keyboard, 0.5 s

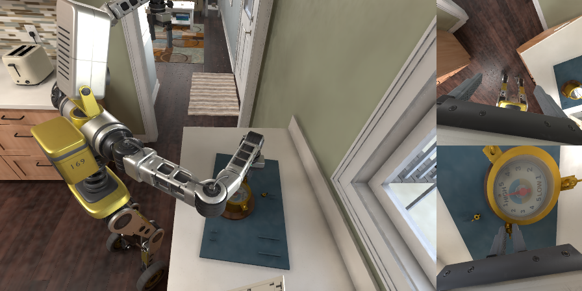R 161 749 596, 0 100 0, -100 0 7, 14. L -237 382 1070, 0 100 0, 74 0 -67, 110. Base. Camera 846, 4 69 72, 100 -6 0

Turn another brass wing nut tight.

R> q15 z30
